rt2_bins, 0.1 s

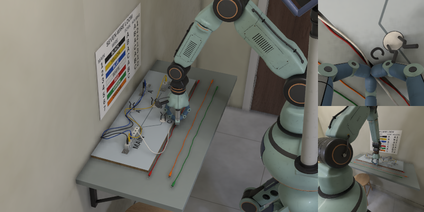R 423 -17 13, -1 0 -100, 33 -94 -1, 3, tips 0 -9 133, 8 5 134, -9 5 133. Base. Camera -9 1444 1254, 26 -75 -61, -94 -34 2

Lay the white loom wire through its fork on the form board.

0 128 128 128 128 128 128 255 128 125 127 129 128 128 128 128 128 128 128 128
